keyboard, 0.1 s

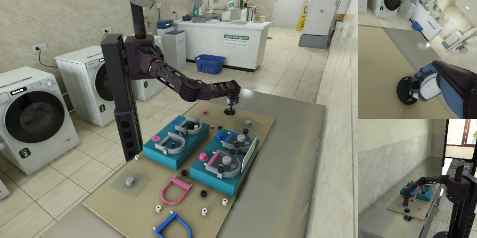R 277 649 1099, 0 100 0, 32 0 95, 16, tips 12 24 104, 20 51 106, 5 54 105, -8 34 53, -17 33 48. Base. Camera 691, -2 55 84, 100 5 0

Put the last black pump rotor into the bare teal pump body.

> r5 x14 ring 0 0 -1
